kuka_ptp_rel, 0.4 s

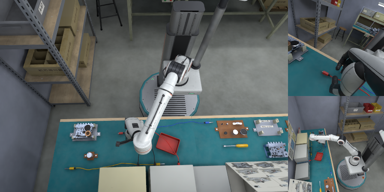R joints 25 40 65 -74 125 111, 538 -386 41, 3 -26 -97, -99 -11 0, 11, tips 24 44 155, 25 90 157, 9 61 105, -14 57 94, -30 56 84. Torso joints 304. Base. Camera 840 -290 1164, -44 1 -90, 0 100 1

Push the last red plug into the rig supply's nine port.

PTP_REL {A1 1.96, A2 3.88, A3 -1.98, A4 1.76, A5 -4.06, A6 1.75}
GRIP(10.7)
